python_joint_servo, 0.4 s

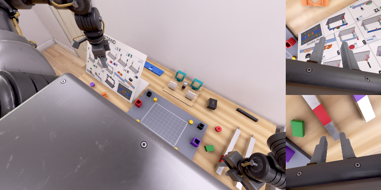R joints 89 32 -125 141 -66 -28 38, 303 -246 39, 0 0 -100, -41 -91 0, 28. L joints 130 75 -129 129 -84 8 101, 356 466 195, 0 0 -100, 65 76 0, 34. Torso joints 712. Base. Camera 105 39 632, 41 30 -86, 59 -81 0
right.servo_j([1.548, 0.567, -2.185, 2.466, -1.159, -0.490, 0.656])
right.gripper.move(0.028)
left.servo_j([2.266, 1.303, -2.252, 2.249, -1.462, 0.132, 1.755])
left.gripper.move(0.034)
torso.move(0.712)
base.move(0.000, 0.000, 0.000)

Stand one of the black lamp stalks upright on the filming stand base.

right.servo_j([1.585, 0.950, -2.179, 2.345, -1.110, -0.393, -0.154])
left.servo_j([2.262, 1.303, -2.254, 2.248, -1.458, 0.127, 1.754])
torso.move(0.713)
